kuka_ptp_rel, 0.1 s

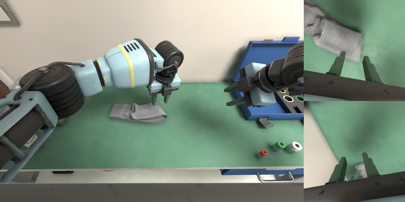R joints 119 67 -105 124 -99 60 -34, 464 -260 1026, 37 25 -90, -92 -1 -38, 38. L joints 96 -2 -88 61 -101 92 -99, 522 -33 932, -3 8 -100, 31 -95 -8, 42. Torso joints 477. Base. Head 0 50. Camera 141 1 1393, 64 0 -77, 0 -100 0

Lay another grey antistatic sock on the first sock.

R: PTP_REL {A1 0.00, A2 -0.09, A3 0.00, A4 -0.06, A5 0.00, A6 0.01, A7 0.03}
L: PTP_REL {A1 -0.95, A2 -0.36, A3 -0.16, A4 -1.64, A5 -0.41, A6 -1.27, A7 0.33}
